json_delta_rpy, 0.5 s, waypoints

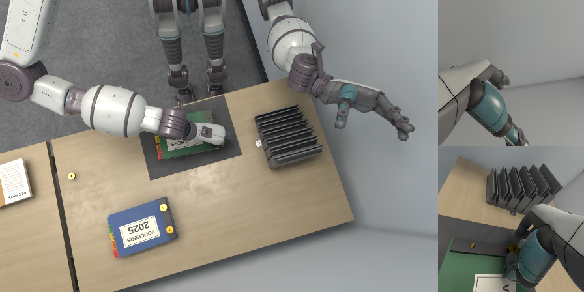R 455 31 45, 0 3 -100, 28 96 3, 7, tips 24 38 133, 26 77 135, 9 54 84. L 574 372 524, 81 -18 56, -23 -97 2, 119, tips 21 14 152, 30 -130 154, 6 -130 154. Base. Camera 703 12 1189, -19 3 -98, 13 99 1

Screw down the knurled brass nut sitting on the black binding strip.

{"right": {"position": {"x": -0.1, "y": -0.8, "z": 1.2}, "rotation": {"roll": 0.3, "pitch": -0.7, "yaw": -52.2}, "grip": 0.00, "thumb": {"thumb_x": 2.1, "thumb_y": 9.4, "thumb_z": -3.9}, "index": {"index_x": 2.1, "index_y": -10.1, "index_z": -4.9}, "middle": {"middle_x": 0.0, "middle_y": 2.2, "middle_z": -5.0}}, "left": {"position": {"x": -0.2, "y": 0.0, "z": 0.0}, "rotation": {"roll": 0.0, "pitch": 0.0, "yaw": 0.1}, "thumb": {"thumb_x": -0.1, "thumb_y": 0.0, "thumb_z": 0.0}}, "base": {"forward": -0.2, "left": 0.3, "turn_left": 0.0}}
